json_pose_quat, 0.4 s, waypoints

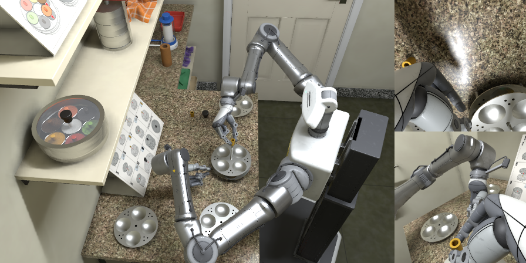R 354 111 1042, -65 38 -66, 50 87 0, 5, tips 16 35 134, 17 63 135, 7 49 68, -11 47 60. L 406 241 953, -65 -71 -26, -10 -26 96, 4, tips 16 -36 134, 17 -65 135, 7 -47 80, -11 -44 71. Base. Camera 45 922 2141, 32 -55 -77, -89 -46 -4
{"right": {"position": [0.354, 0.111, 1.042], "rotation": [0.399, -0.236, -0.880, -0.107], "gripper": 0.005, "thumb": [0.016, 0.035, 0.134], "index": [0.017, 0.063, 0.135], "middle": [0.007, 0.049, 0.068], "ring": [-0.011, 0.047, 0.060]}, "left": {"position": [0.406, 0.241, 0.953], "rotation": [0.554, 0.755, -0.248, -0.247], "gripper": 0.004, "thumb": [0.016, -0.036, 0.134], "index": [0.017, -0.065, 0.135], "middle": [0.007, -0.047, 0.080], "ring": [-0.011, -0.044, 0.071]}, "base": [0.000, 0.000, 0.000]}

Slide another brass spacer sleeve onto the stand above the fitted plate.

{"right": {"position": [0.356, 0.111, 0.991], "gripper": 0.000, "thumb": [0.017, 0.047, 0.130], "index": [0.019, 0.050, 0.131]}}
